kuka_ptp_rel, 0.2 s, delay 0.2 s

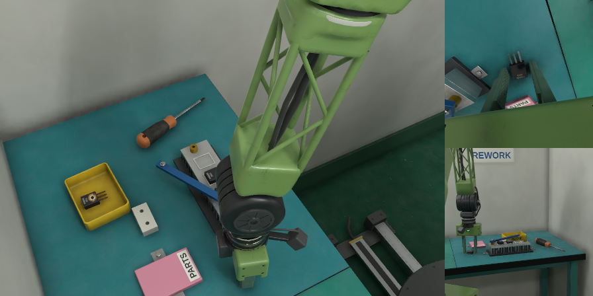R joints -16 39 128 0 13 -4, 657 170 4, 0 0 -100, -33 94 0, 40. Torso joints 599. Base. Camera 625 533 769, 12 -64 -76, -99 -17 -1

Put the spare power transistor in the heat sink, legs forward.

GRIP(15.7)
